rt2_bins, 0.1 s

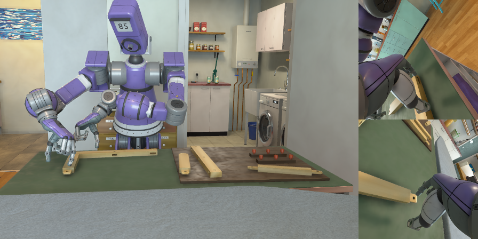R 648 -237 909, 25 -15 -96, 32 95 -7, 41, tips 15 8 124, 22 85 127, 6 43 74, -10 40 66. L 401 -196 896, 40 6 -92, -14 99 1, 51, tips 15 -2 124, 11 -93 125, 7 -43 74, -10 -40 66. Base. Camera 1775 81 1243, -98 8 -17, 8 100 1

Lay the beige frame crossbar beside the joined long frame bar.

0 132 143 130 127 129 129 145 128 128 128 127 128 128 128 128 128 128 128 128 132 137 136 130 126 134 119 128 128 128 129 128 128 128 128 128 128 128 128 128 128 128
